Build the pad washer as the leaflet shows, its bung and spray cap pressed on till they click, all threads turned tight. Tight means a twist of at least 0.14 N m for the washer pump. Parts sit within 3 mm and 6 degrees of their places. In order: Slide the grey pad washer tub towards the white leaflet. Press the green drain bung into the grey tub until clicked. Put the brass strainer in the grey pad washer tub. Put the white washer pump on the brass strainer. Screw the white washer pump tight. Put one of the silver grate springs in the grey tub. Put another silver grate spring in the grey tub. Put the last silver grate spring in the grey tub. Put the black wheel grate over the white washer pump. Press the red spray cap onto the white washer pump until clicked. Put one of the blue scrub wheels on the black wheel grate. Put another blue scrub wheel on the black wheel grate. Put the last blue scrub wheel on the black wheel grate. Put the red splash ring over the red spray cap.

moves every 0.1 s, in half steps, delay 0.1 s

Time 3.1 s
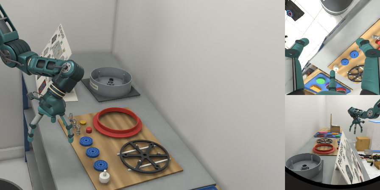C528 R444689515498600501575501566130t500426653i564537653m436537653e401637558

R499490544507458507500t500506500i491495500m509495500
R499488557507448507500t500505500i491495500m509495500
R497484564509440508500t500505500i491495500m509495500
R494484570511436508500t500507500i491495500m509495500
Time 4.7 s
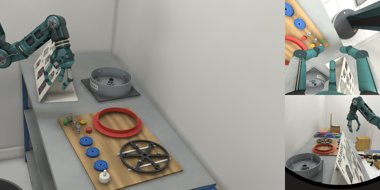C528 R434672585487599499413489548042t500467652i524514651m476514651e376655588

R469454614507440483500t500508498i491495497m509495497
R470452617507442481500t500499502i509505503m492505503
R472450617507448481500
R474450619507454481500
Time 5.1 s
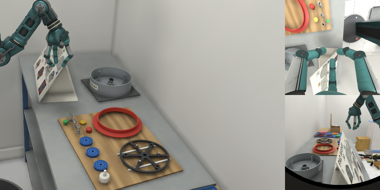C528 R428661610502600500400502505038t500470652i523513651m477513651e371655594

R478454620507462485500i503502501
R484456623508468489500
R489458626507474493500
R493462627506480499500
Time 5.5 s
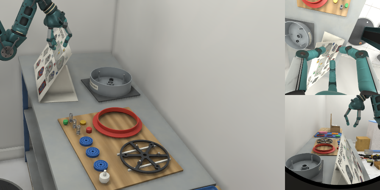C528 R424651637512599505403512479043t500470653i526515652m474515652e375652607

R497468629503486505500
R501472628501490508500
R503478626497492508500
R504486622494496509500
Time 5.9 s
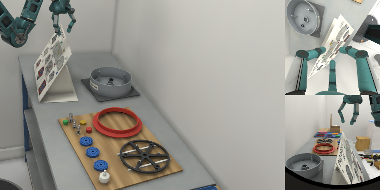C528 R424645669506600505405507470043t500470653i526515652m474515652e380642625

R502498608494498509500
R502510587495500507500
R502520561495500505500
R502524535
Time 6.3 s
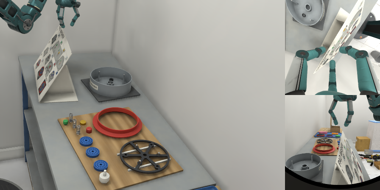C528 R424648686500600499405500469044t500470653i526515652m474515652e382633637

R504518513
R502510502
hold
R500500498
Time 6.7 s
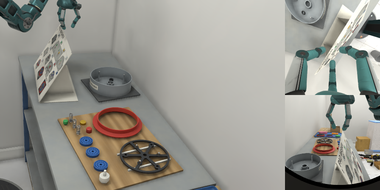C528 R424649687500600500405500469044t500470653i526515652m474515652e381633637

Rt500501500
R502508500t500506500i496498500m504498500
R502520498
R502534498t500506500i496498500
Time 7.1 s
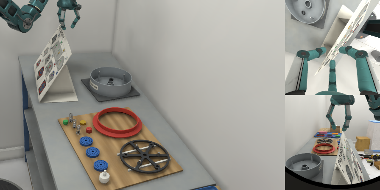C528 R424651687500600500405500469037t500474653i524514652m477513652e381634636

R502546498500502502500t500501500i499500500m501500500
R496552497t500510496i488493495m511494495
R487548494t500501500i498499500m502499500
R481540493t500506497i493496497m507496497
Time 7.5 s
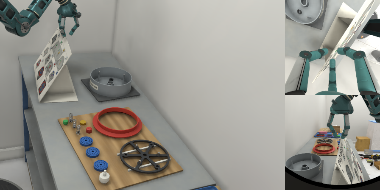C528 R423662686499600500405499470022t500481651i517510650m483510650e379639632

R485528495t500496502i504502503m497502503
R490516498i503502502
R496508499t500496502
hold
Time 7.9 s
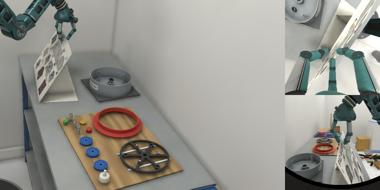C528 R421666685499600500405499470028t500478652i520511653m481511653e376641630

hold
R500498500t500501500i499500500m501499500
Rt500505500i495497500m505497500
hold
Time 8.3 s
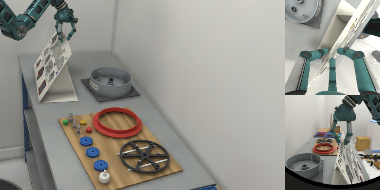C528 R421666685499600500405499470027t500479653i519511653m482511653e376641630

Rt500505500i495497500m505497500
Rt500505500i495497500m505497500
Rt500501500i495497500m505497500
Ri495497500m505497500
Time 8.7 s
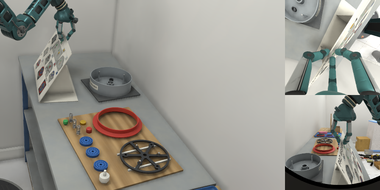C528 R421666686499600500405499470014t500483653i513508653m488507653e376641630

Ri495497499m505497499
Ri495497499m505497499
Ri495497500m505497500
Rt500500499m504498500
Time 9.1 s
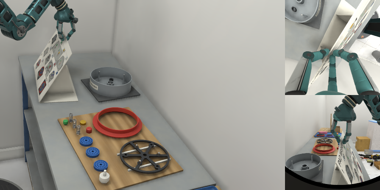C528 R421666686499600500405499470007t500482653i508505653m493504653e376641630

Rt500502500m502499500
Rt500506498i496497497m505497497
Rt500509497i492495494m509495494
Rt500511495i489494492m511493492
Rt500510495
Rt500511495i490494493m512493492
R498500502i490494494m512493493
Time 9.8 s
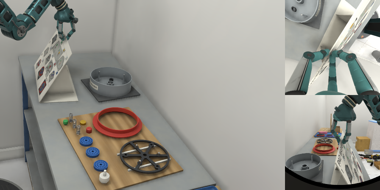C528 R421666685499600500405499470004t500483653i506503652m494504652e377641630

R495500503
R489500504
R485500508500500498500
R478502511
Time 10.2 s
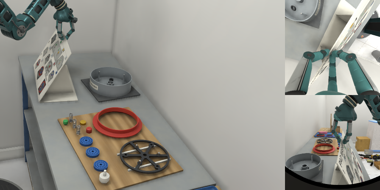C528 R419666686499600500405499470004t500483653i506503652m494504653e375641631

R476502512
R474500512
R476500512
R480500511
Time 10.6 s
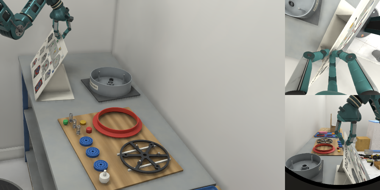C528 R413666689500600500405500470004t500483653i506503652m494504653e373641632

R485500508
R491500505
hold
hold
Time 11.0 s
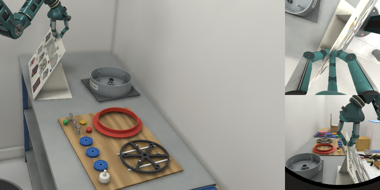C528 R411666690499600500405499470004t500483653i506503652m494504653e372641632

Rt500510496m511494493
R500498502t500504497i498499497m503498496
Rt500493499i512507500m489506499
R502498500t500487500i520511501m481511500
R502496500t500486500m481511501
R502494500t500490500i512507501
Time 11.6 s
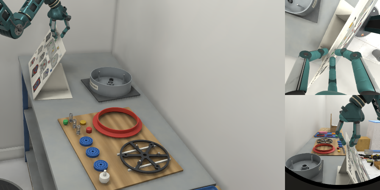C528 R412666690500600500405500470034t500472652i521512652m479512652e372641633

R504490501t500497500
R510486502
R513476504i501501500
R515470505t500501500
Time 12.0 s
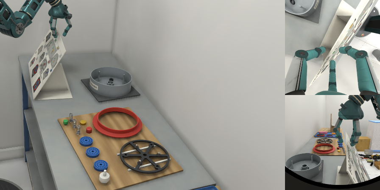C528 R413662691500600500405500470044t500469652i526515652m474515652e374639634

R512466504
R504466501
R500454498
R504444503500498500500
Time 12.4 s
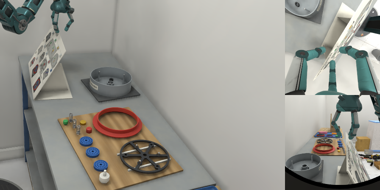C528 R415654691500600500405500470044t500470652i526515652m473515652e376635638

R519454519500488500500
R535478536500478500500
R549508549500470500500
R554528554500468500500
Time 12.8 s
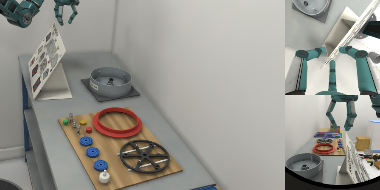C528 R422649698500600500410500456044t500470652i526515652m473515652e381628643

R548534551502470500500
R540532541502474498500
R530524529502482498500
R519516519502488498500
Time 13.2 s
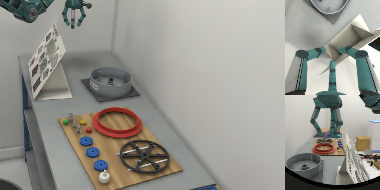C528 R431655707500600499420499440044t500470652i526515652m473515652e386623645

R509508510
R502504502
hold
R500500500
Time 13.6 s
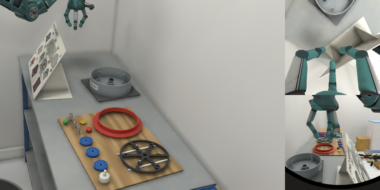C528 R432656709500600500422501438044t500470652i526515652m473515652e387623645

hold
B500500497
B500500491
B500500485
B500500479
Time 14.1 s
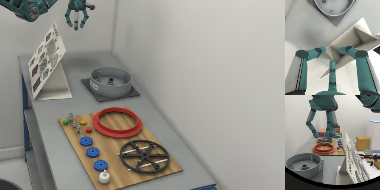C528 R435656707501600500420501439044t500470652i526515652m473515652e388623643

R502500498 B500500473
B500500466
B500500461
B500500456
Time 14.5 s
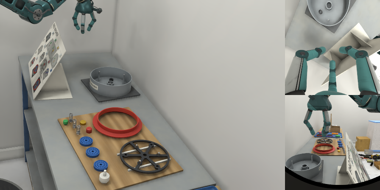C528 R448656696501600500415501448044t500470652i526515652m473515652e395623638

B500500452
R500498498 B500500447
B500500442
R502500498 B500500437
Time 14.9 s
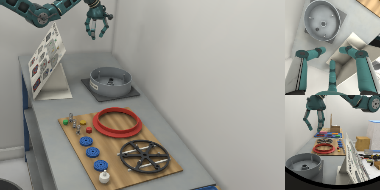C528 R466656676501600500407501462044t500470652i526515652m473515652e405623627

B500500433
B500500430
B500500427
B500500424
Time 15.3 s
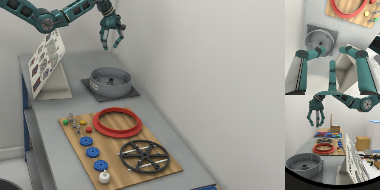C528 R485656646500600500402500483044t500470652i526515652m473515652e415623611

R499500498 B500500421
B500500419
B500500418
B500500417
